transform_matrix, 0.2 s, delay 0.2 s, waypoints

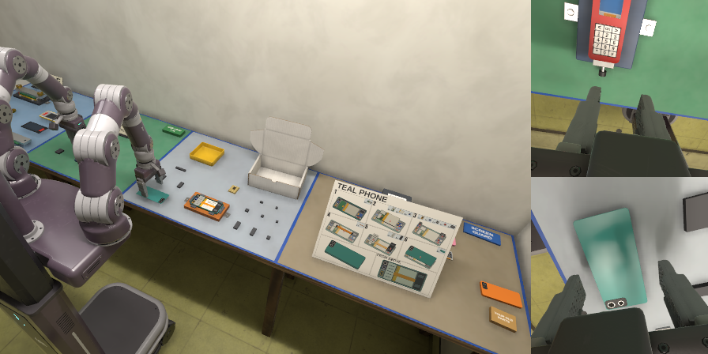R 386 -59 46, 0 -1 -100, 100 -5 0, 80. L 398 315 135, 0 0 -100, 0 -100 0, 40. Base. Camera -344 -814 1008, 70 25 -67, 40 -91 8
right matrix: 0.052 0.999 0.003 0.386 0.999 -0.052 -0.009 -0.059 -0.009 0.003 -1.000 0.046; gripper: 0.080
left matrix: 1.000 0.004 -0.005 0.398 0.004 -1.000 -0.003 0.315 -0.005 0.003 -1.000 0.135; gripper: 0.040
base: 0.000 0.000 0.000

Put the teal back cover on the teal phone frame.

right matrix: 0.008 1.000 -0.002 0.386 1.000 -0.008 -0.003 -0.057 -0.003 -0.002 -1.000 0.042
left matrix: 1.000 0.004 -0.005 0.398 0.004 -1.000 -0.002 0.315 -0.005 0.002 -1.000 0.135
